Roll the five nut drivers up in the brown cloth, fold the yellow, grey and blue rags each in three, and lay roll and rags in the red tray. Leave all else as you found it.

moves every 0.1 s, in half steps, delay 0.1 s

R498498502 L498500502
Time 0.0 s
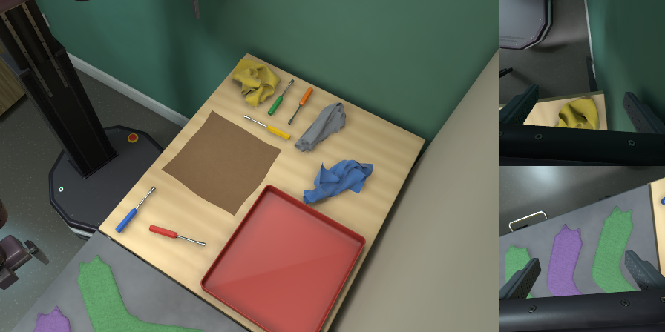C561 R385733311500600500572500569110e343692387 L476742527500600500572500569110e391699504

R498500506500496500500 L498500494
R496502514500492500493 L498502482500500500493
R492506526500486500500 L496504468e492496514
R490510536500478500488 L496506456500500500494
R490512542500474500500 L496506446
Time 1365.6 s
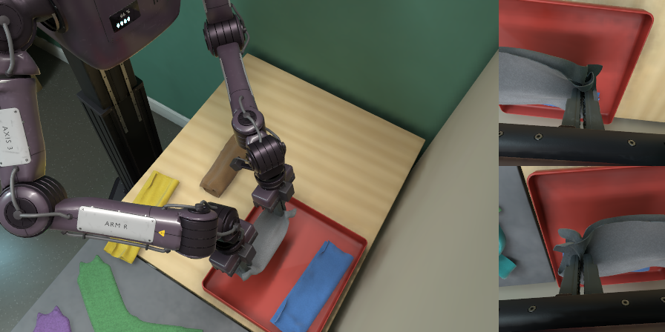C561 R506751323527596488552497586005e410677330 L527751357522596481554504584003e489700456

R558496478 L562496477498500496500
R544496482496500496500 L546496482498502496500
R532494488 L532496488498500496500
R514496496 L516496496
hold
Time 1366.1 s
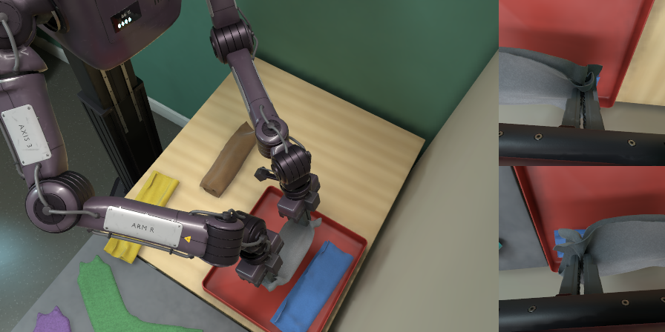C561 R519750318530594485552497585005e422675332 L540751351525595480554504584003e493697448

R498498504
Re508494496 L498498502
hold
hold
hold
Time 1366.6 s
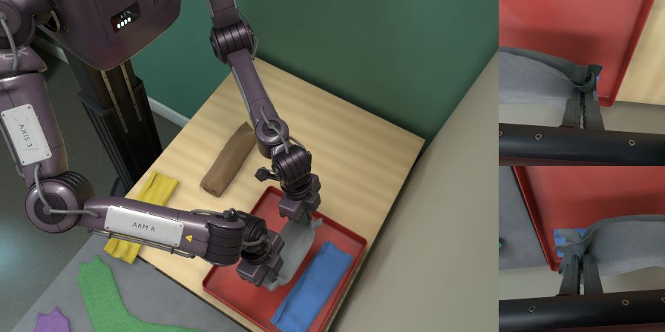C561 R519751318530594485552497585005e422675331 L540751351526594480554504584003e493697448

R500502502 L500504504
R498516502e508518502 L500516504e502516496
R498534504e506536502 L498534504e502534496
R498546502e506544502 L500546502e502542494
R500550500e508544504 L500550502e500540494
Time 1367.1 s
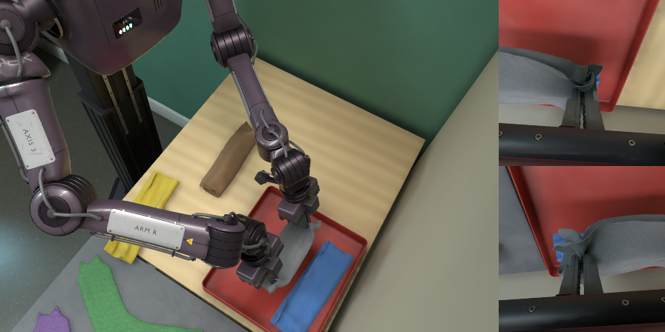C561 R519756318530594485552497585005e422679331 L540757352526594479554504584003e493701448

R500546502e506542504 L500546502e500540494
R498538504e506540502 L498540504e500538496
R498530504e506536500 L498530504e502538496
R498518502e506530498 L500518504e502532496
L500506502e502514494
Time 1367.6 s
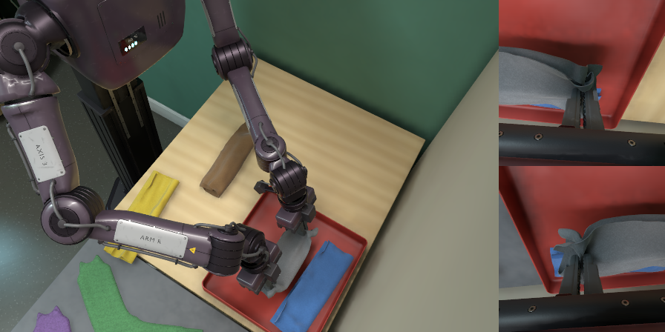C561 R519768318530594485552497585005e422690332 L540768351526594479554504584003e493712448

R500498502
hold
hold
hold
R500504502500502500500 L502504500
R500510498 L504508498500502500500
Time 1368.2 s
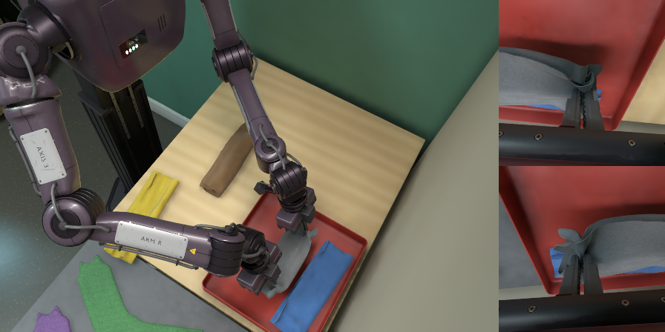C561 R519768318530594485552497585005e422692331 L540768351526594480554504584003e494714448

R502516496500502500500 L506514496502502498500
R504520496498504502500 L508520494502502498500
R506522494498504502500 L510522494504502498500
R506522494498504500500 L510520494504502498500
R506520494498504500500 L510520492502502498500
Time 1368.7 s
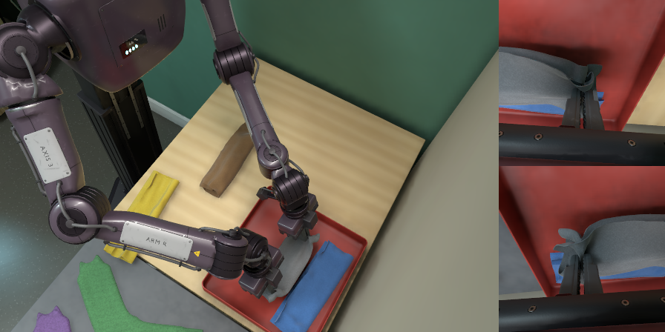C561 R520773316528595484555498584005e425693333 L542773349526595481556501583003e495713444

R506518496 L510518494
R508516494 L510516494
R510516494 L510516494
R510514496 L512514496500500498500
R508512496 L510512496
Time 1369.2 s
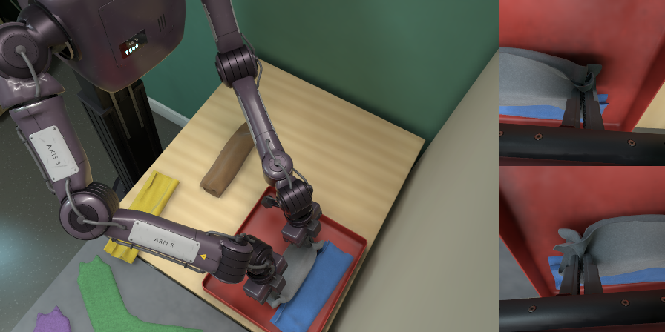C561 R523779314528595483556498583005e429693335 L546778347527595482556500583003e496710439

R506512498 L508510498
R506510496 L504510498
R504508498 L504512500
R504508500 L504510500
R502510500 L504508500
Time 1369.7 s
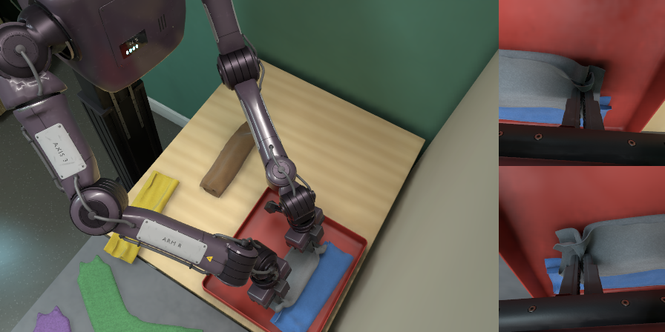C561 R525782312528595483556498583005e433693337 L548782345528594482556499583003e497708436

R502508500 L502506502
R500504502 L500504502
R498500502 L500502502
hold
hold
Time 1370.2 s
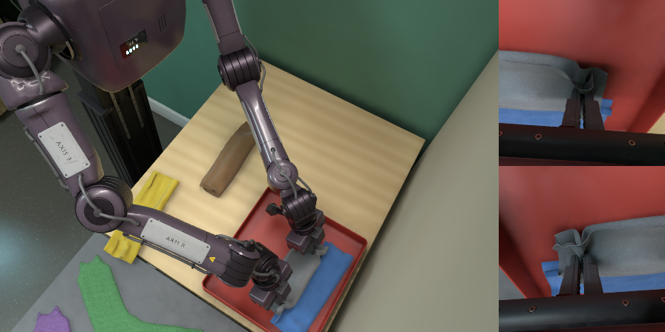C561 R526784312528594483556498583005e435693338 L548785345528594482556499583003e498706434

R498500502
hold
hold
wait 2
R498500502 L500500504
R498502502 L500502504
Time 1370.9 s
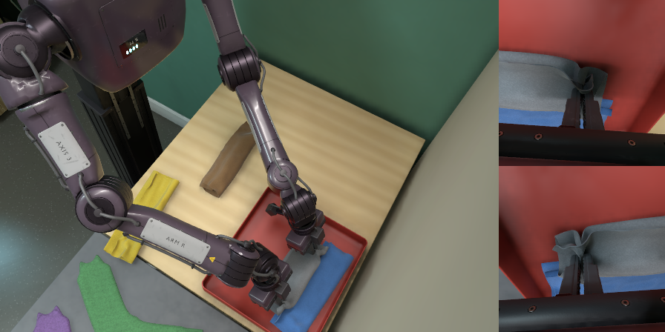C561 R526785312528595483556498583005e435693339 L548785345528594482556499583003e498706434

R498502504 L500504504
R498502504 L500504504
L498504504
R498502502
R498504502 L500504504
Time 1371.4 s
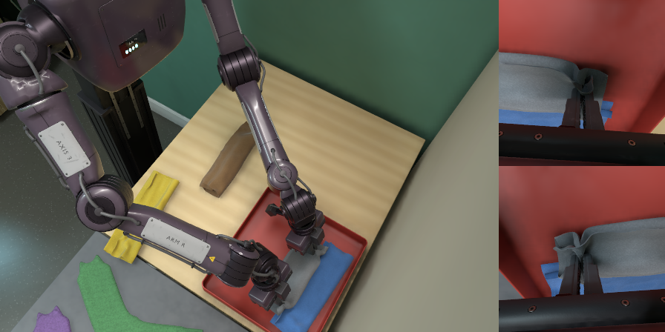C561 R526785312528594483556498583005e435693339 L548785345528594482556499583003e498706434

R496504500500500502510 L502504506500500502510
R494502496 L504504510
R492502494500500500514 L506504512500500500515
R490502494 L506504514
R488502492498502500518 L504504514502500500517
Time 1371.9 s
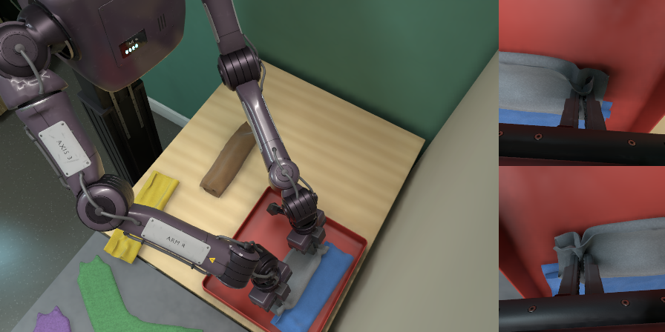C561 R525786311528595483556498583012e436693339 L549785345527594482556500583013e498706434

R494500498 L502504512
R494500498500500502505 L502504512500500500505
R496500498 L502504510
R496500498500500500505 L502504510500500500505
R494500498 L504504512
